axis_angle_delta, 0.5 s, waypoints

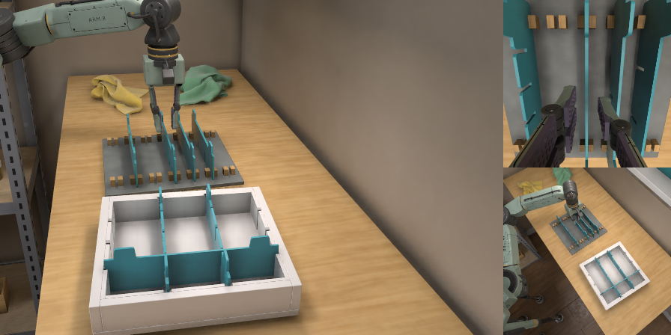R 747 46 947, 0 0 -100, 96 -26 0, 24. Camera 348 -966 1379, 47 76 -45, 86 -51 4

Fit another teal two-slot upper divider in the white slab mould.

position: 0.0 0.0 -3.8
